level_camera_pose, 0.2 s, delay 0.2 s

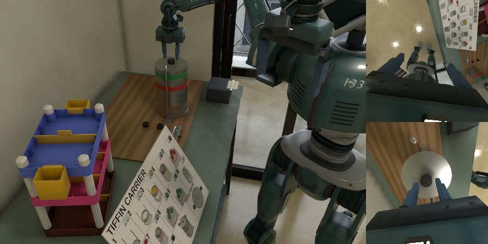R -54 629 1310, 0 100 3, 98 0 -21, 42. L 198 329 583, 0 100 0, -67 0 74, 110. Base. Camera 916, 0 60 80, 100 1 0
R486657578500600503598500479042 L550582396500600500433500574110 B500500500

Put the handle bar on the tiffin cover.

R496656561
